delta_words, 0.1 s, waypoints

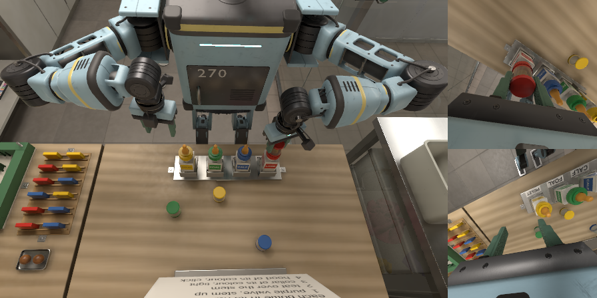R -164 609 394, 0 100 -1, 99 0 -16, 64. L 202 672 383, 0 100 0, -93 0 -37, 43. Base. Camera 863, 4 88 48, 100 -4 0

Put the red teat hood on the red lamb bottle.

R right 0 tipaway 0 L down 7 tipaway 0 close 10 B500500500
